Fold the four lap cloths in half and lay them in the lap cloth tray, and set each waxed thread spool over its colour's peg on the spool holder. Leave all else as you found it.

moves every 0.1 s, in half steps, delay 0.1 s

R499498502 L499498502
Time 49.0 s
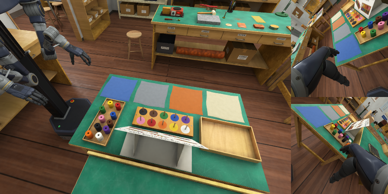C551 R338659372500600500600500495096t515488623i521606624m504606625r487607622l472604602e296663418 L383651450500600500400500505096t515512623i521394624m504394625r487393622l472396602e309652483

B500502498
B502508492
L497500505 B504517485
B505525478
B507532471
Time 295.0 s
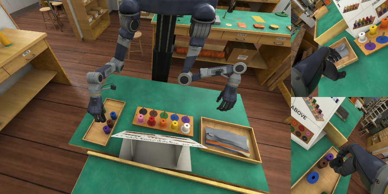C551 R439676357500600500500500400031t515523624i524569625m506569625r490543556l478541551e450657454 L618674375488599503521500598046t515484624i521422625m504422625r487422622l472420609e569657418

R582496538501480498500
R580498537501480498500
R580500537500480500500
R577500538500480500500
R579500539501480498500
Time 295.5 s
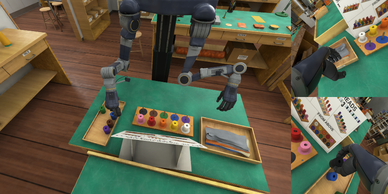C551 R459676366500600499517499401031t515523624i524569625m506569625r490543556l478541551e458660460 L618674375488599503521500598046t515484624i521422625m504422625r487422622l472420609e569657418

R580498537501480498500
R580498537500480500500
R577500538500480500500
R577502538500482500500
R570504534500488500500
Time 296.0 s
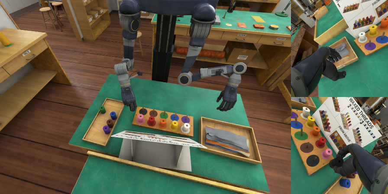C551 R482676376500600499536499407031t515523624i524569625m506569625r490543556l478541551e468663467 L618674375488599503521500598046t515484624i521422625m504422625r487422622l472420609e569657418

R559510530501492498500
R543512522
R529510514500498500500
R516506509500498500500
hold
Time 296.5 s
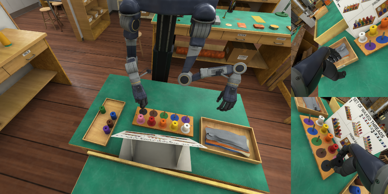C551 R497679383500600500543500409031t515523624i524569625m506569625r490543556l478541551e474663473 L618674375488599503521500598046t515484624i521422625m504422625r487422622l472420609e569657418

hold
hold
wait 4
R496502502
R496504502
R499506502
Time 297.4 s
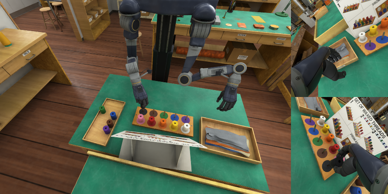C551 R497679383500600500543500410031t515523624i524569625m506569625r490543556l478541551e475663473 L618674375488599503521500598046t515484624i521422625m504422625r487422622l472420609e569657418

R499508502
R499512502
R499514502t501512498
R499514502
R501518503
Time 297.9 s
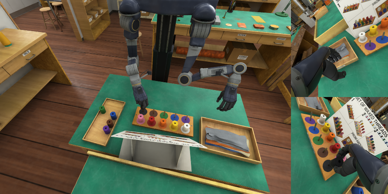C551 R497683383500600500543500410031t515523625i524569625m506569625r490543556l478541551e477663475 L618674375488599503521500598046t515484624i521422625m504422625r487422622l472420609e569657418

R501522503
R499524502
R499526502
R499526502
R499526502
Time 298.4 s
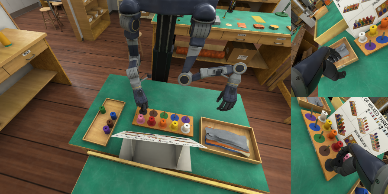C551 R497689383500600500543500410031t515523625i524569625m506569625r490543556l478541551e479663478 L618674375488599503521500598046t515484624i521422625m504422625r487422622l472420609e569657418

R498524503
R498518503
R499512502
R501508503
hold
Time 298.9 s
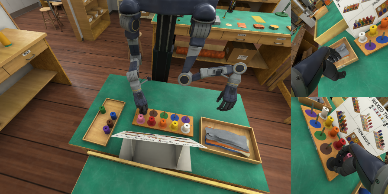C551 R497695383500600500543500410031t515523625i524569625m506569625r490543556l478541551e482662480 L618674375488599503521500598046t515484624i521422625m504422625r487422622l472420609e569657418

R499500502
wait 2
Rt501509498i499496499m500496499
Rt500503500i500499500m500499500
Rt500499500i500501500m500501500
Rt500498500i500502500m500502500
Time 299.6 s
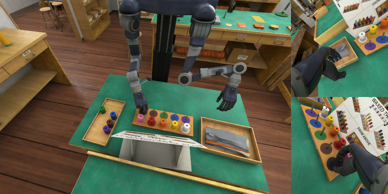C551 R497695383500600500543500410033t515522625i524570625m506570626r490543556l478541551e482662480 L618674375488599503521500598046t515484624i521422625m504422625r487422622l472420609e569657418

Rt500497500i500503500m500503500
Rt500496500i500504500m500504500
Rt500493500i500508500m500508500r500498504l500500503
Rl500499503
Rr500498507l501498506
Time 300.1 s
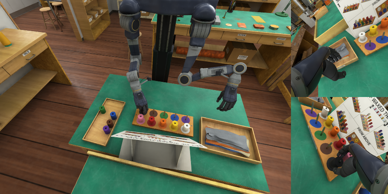C551 R497695383500600500543500410048t515515625i524578625m507578626r490542559l478541553e482662480 L618674375488599503521500598046t515484624i521422625m504422625r487422622l472420609e569657418

Rr500499504l500499503
Rr500500504
Rr500500502l500500502
Rr500500502
Rt500501500r500500502
Rl501500502
Rr500499501
hold
R501498503
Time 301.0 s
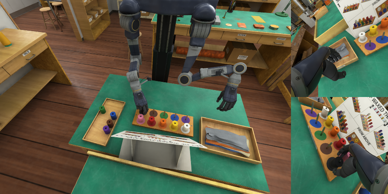C551 R497695383500600500543500410050t515514625i524579625m507579626r490540566l479540559e482662480 L618674375488599503521500598046t515484624i521422625m504422625r487422622l472420609e569657418

R501486503
R499474502
R492462502
R480454502500502500500
R454460503500504500500
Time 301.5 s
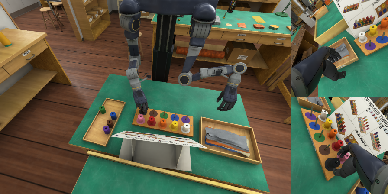C551 R495687383500600500542500409050t515514625i524579625m507579626r490540566l479540559e479663478 L618674375488599503521500598046t515484624i521422625m504422625r487422622l472420609e569657418

R429472503500506500500
R418484501500506500500
R416492502500508500500
R416496505500508500500
R416498505500508500500
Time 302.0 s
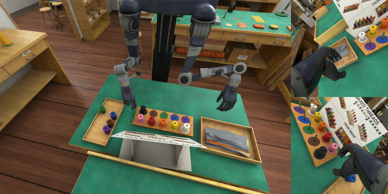C551 R473683383500600499536499407050t515514625i524579625m507579626r490540566l479540559e478663475 L618674375488599503521500598046t515484624i521422625m504422625r487422622l472420609e569657418

R417498503502508501500
R418498501502508501500
R419502504500508500500
R419506504500508500500e469498489
R419508504500508500500
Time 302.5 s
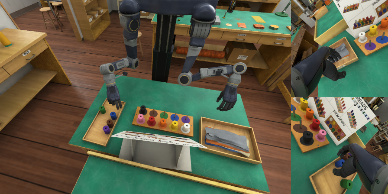C551 R451683384500600500529500404050t515514625i524579625m507579626r490540566l479540559e471663470 L618674375488599503521500598046t515484624i521422625m504422625r487422622l472420609e569657418

R417510503499510502500
R422516503499508502500
R422522503500508500500
R427532502500506500500
R436540502
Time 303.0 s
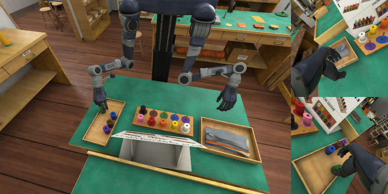C551 R430688384500600500522500402050t515514625i524579625m507579626r490540566l479540559e464662468 L618674375488599503521500598046t515484624i521422625m504422625r487422622l472420609e569657418

R461536503
R488528500
R502522501
R503518502
R501512503
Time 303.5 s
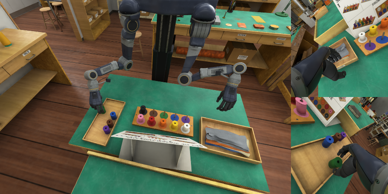C551 R423697384500600500522500402050t515514625i524579625m507579626r490540566l479540559e462661467 L618674375488599503521500598046t515484624i521422625m504422625r487422622l472420609e569657418

R501506503
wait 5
R502498501
hold
hold
R502500501
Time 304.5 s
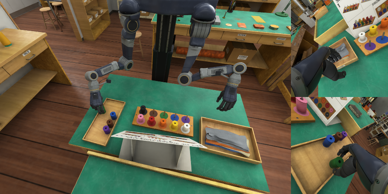C551 R424698384500600500522500402050t515514625i524579625m507579626r490540566l479540559e462662467 L618674375488599503521500598046t515484624i521422625m504422625r487422622l472420609e569657418

hold
Rt500504500i500496500m500495500
Rt500505500i500495500m500494500
Rt500505500i500495500m500494500
Rt500505500i500495500m500494500
Rt500505500i500495500m500494500
Rt500505500i500495500m500494500
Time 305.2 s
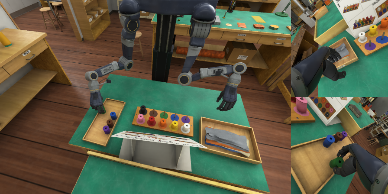C551 R424698384500600500522500402036t515520625i524573625m506571626r490540566l479540559e462662467 L618674375488599503521500598046t515484624i521422625m504422625r487422622l472420609e569657418

Rt500501499i500495500m500499499
Ri500495500
Rt500504499i500499500m500497499
Rt500510498i499499499m500495499r500500499l500500499
Rt501513498i499498499m500494499r500500497l500500497
